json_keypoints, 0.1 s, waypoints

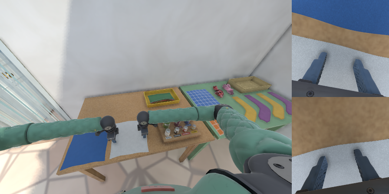R 515 -82 19, 0 0 -100, -100 4 0, 51. L 525 143 18, 0 0 -100, 100 -5 0, 51. Base. Head -12 42. Camera 144 -17 754, 72 -15 -68, -21 -98 0
{"right": {"points": [514.2, -81.6, 139.1, 550.1, -83.6, 19.2, 479.2, -80.5, 18.9]}, "left": {"points": [524.7, 143.3, 138.1, 560.7, 141.3, 18.3, 489.7, 144.5, 18.0]}, "base": [0.0, 0.0, 0.000], "head": [-0.210, 0.734]}

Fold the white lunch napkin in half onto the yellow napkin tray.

{"right": {"points": [514.3, -79.5, 130.8, 549.7, -81.6, 11.0, 479.8, -78.6, 10.7]}, "left": {"points": [524.8, 144.0, 138.2, 560.3, 142.0, 18.3, 490.2, 145.2, 18.0]}, "head": [-0.215, 0.733]}
